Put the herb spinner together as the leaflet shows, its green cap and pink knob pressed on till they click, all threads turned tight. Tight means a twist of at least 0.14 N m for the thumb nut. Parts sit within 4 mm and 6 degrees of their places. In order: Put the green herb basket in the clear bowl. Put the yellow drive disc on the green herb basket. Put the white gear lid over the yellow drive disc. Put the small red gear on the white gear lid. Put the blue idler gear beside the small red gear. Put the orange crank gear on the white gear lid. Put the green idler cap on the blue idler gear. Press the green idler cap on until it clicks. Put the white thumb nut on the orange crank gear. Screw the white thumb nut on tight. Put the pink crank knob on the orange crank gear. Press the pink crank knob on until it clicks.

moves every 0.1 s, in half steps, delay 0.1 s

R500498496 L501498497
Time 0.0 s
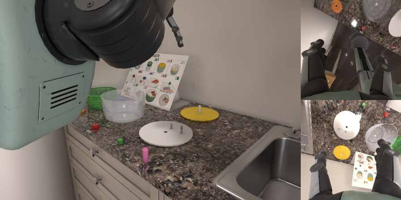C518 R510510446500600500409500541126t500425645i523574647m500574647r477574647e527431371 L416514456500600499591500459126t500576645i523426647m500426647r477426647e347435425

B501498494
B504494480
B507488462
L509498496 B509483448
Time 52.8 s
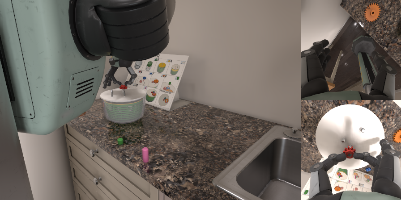C518 R468558481499600499403499525015t500480629i523578645m500513631r477578645e511461423 L379546477498600499598502480109t500564645i523437647m500438647r477437647e328450428

R501506496
R501508496
R501510496
R501512498
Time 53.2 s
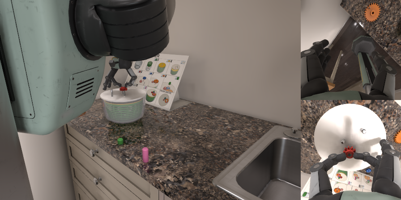C518 R468560481499600499403499525015t500480629i523578645m500513631r477578645e511462423 L379546477498600499598502480109t500564645i523437647m500438647r477437647e328450428

R501514498
R501514498
R503514495
R503512495
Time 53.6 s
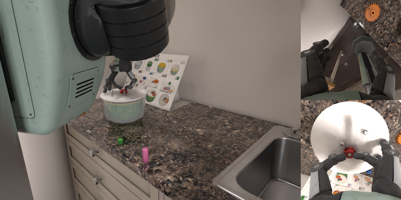C518 R468563481499600498403499525015t500480629i523578645m500513631r477578645e511464424 L379546477498600499598502480109t500564645i523437647m500438647r477437647e328450428

R501508496
hold
R501508498
hold
hold
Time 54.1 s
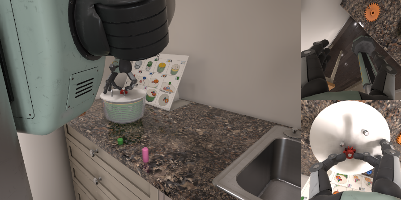C518 R468564481499600499403499525016t500480628i523578645m500513630r477578645e511465424 L379546477498600499598502480109t500564645i523437647m500438647r477437647e329450428

R503502495t500504499m500493497
R503496495t500501499m500497499
Rt500499500m500501500
R501496498
R501494496t500498500
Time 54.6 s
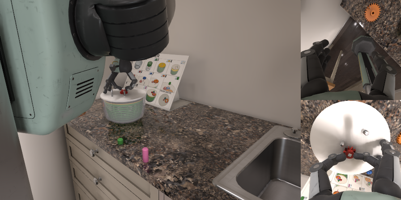C518 R469564481499600499403499525016t500480628i523578645m500513630r477578645e511465424 L379546477498600499598502480109t500564645i523437647m500438647r477437647e329450428

R501490496t500497500i500507496m500505500r500507497
R500474498t500494500i500514492m500508500r500516491
R496458499t500496500i500516491m500508500r500516491
R488444501t500498501i500516490m500505501r500515490
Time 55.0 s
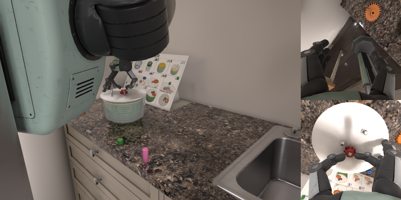C518 R468561481499600499403499525023t500477628i523584642m500518630r477584642e511463424 L379546477498600499598502480109t500564645i523437647m500438647r477437647e328450428

R482440504i500511492r500510492
R482450504i500506495r500508494
R488466503i500504496
R494482499
